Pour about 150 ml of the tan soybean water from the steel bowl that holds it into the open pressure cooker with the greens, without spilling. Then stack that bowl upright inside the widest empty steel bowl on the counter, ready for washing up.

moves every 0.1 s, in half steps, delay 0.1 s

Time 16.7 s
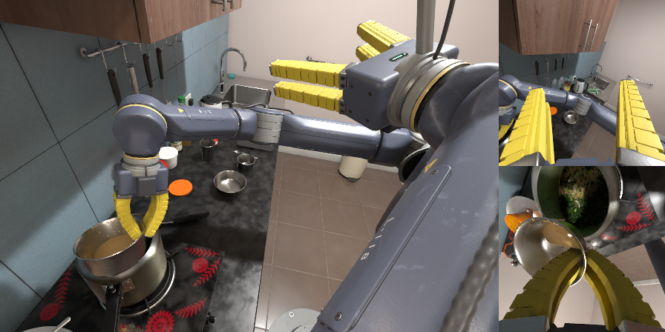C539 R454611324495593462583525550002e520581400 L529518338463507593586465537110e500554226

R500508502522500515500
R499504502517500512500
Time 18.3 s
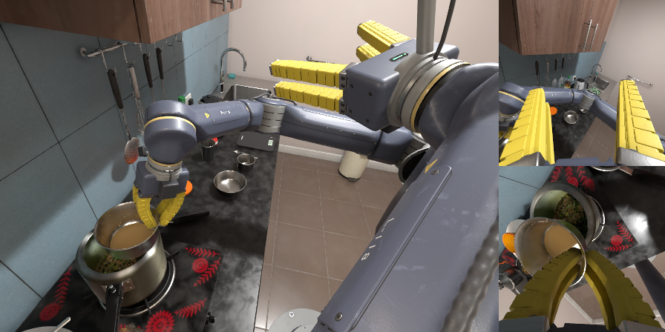C539 R459612336478596486581526552002e523577411 L529518338463507593586465537110e500554226

R548500606500512498500e539510602
R551502607501512496500e543508599
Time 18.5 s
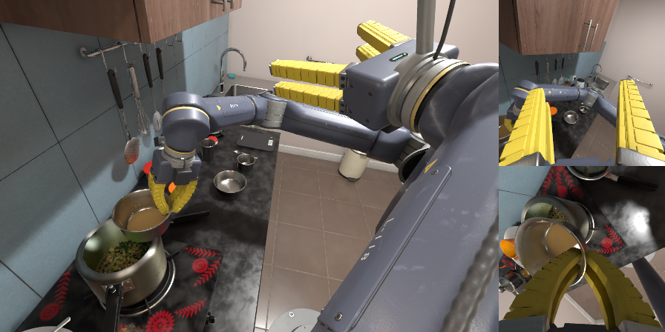C539 R463612344477596487582526550002e526578422 L529518338463507593586465537110e500554226

R551506609501512496500
R551510607501512496500
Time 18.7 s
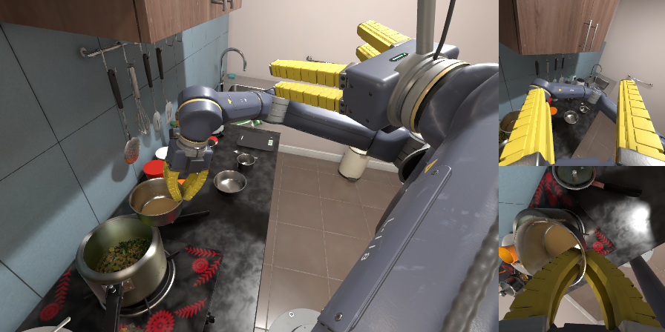C539 R468612355477597488585526546002e531579432 L529518338463507593586465537110e500554226

R549514607501512498500
R549520607501512498500e563518588
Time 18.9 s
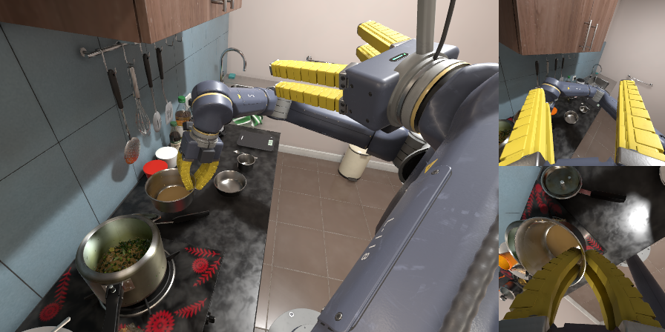C539 R474613368478597489587525542002e536580442 L529518338463507593586465537110e500554226

R548524606501512498500e565524583
R548530604500512498500
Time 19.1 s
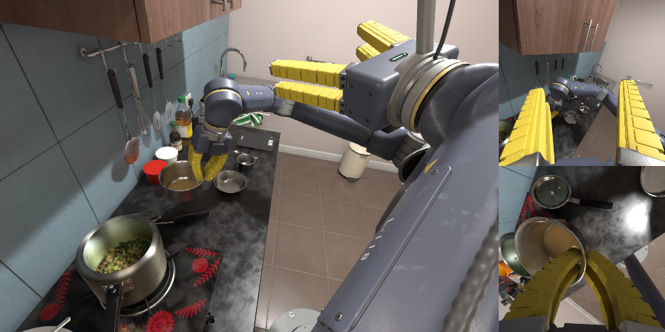C539 R478614376477597490589525539002e543582451 L529518338463507593586465537110e500554226

R548534604500512498500
R547542602500512498500
